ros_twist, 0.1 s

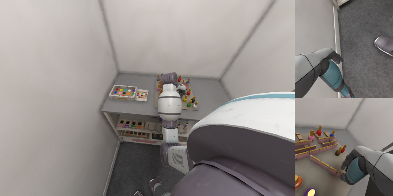R 452 -543 928, 0 0 -100, -22 -97 0, 13, tips 22 42 153, 30 75 154, 6 75 154. L 78 366 272, -48 25 -84, -85 9 51, 119, tips 22 14 152, 30 -130 154, 6 -130 154. Base. Head -32 49. Camera 102 -41 1541, 56 -35 -75, -52 -85 0

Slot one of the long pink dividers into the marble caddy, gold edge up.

right_twist: {linear: {x: -0.005, y: -0.008, z: -0.071}, angular: {x: 0.00, y: 0.00, z: 0.00}}
right_gripper: {position: 0.013}
right_thumb: {thumb_x: 0.000, thumb_y: 0.000, thumb_z: 0.000}
right_index: {index_x: 0.000, index_y: 0.000, index_z: 0.000}
right_middle: {middle_x: 0.000, middle_y: 0.000, middle_z: 0.000}
left_twist: {linear: {x: 0.000, y: 0.000, z: 0.000}, angular: {x: 0.00, y: 0.00, z: 0.00}}
left_gripper: {position: 0.119}
left_thumb: {thumb_x: 0.000, thumb_y: 0.000, thumb_z: 0.000}
left_index: {index_x: 0.000, index_y: 0.000, index_z: 0.000}
left_middle: {middle_x: 0.000, middle_y: 0.000, middle_z: 0.000}
cmd_vel: {linear: {x: 0.000, y: 0.000}, angular: {z: 0.00}}
head: {pan: 0.00, tilt: 0.00}
